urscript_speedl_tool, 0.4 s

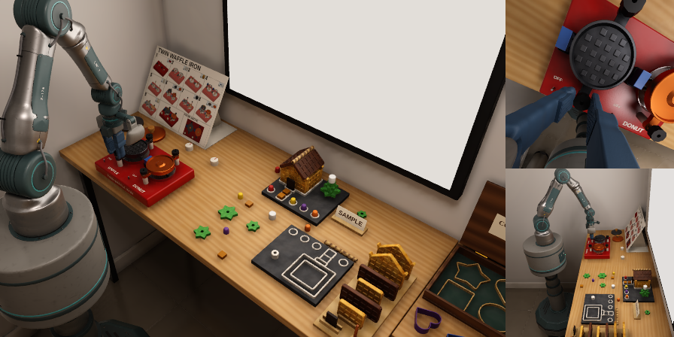R -472 1035 1349, 0 100 -1, 85 0 -53, 25. Base. Camera 1139, 0 63 77, 100 0 0

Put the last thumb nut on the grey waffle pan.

speedl(in_tool([-0.026, -0.014, -0.001, 0.00, -0.01, 2.18]), a=5)
rq_move(224)
set_base([0.000, 0.000, 0.000])
